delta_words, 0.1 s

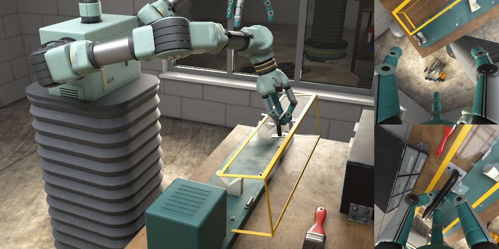R 272 507 1153, 36 91 -18, -82 40 40, 0, tips 0 -3 144, 5 5 147, -5 5 147. L 184 267 1423, 0 100 0, -44 0 -90, 142, tips 0 82 147, 71 -41 147, -71 -41 147. Camera 1650, -1 41 91, 100 2 0

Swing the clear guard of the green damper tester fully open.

R left 3 up 1 away 1 tipaway 0 open 10t500501495i488490486m513490486 L right 1 down 1 near 1
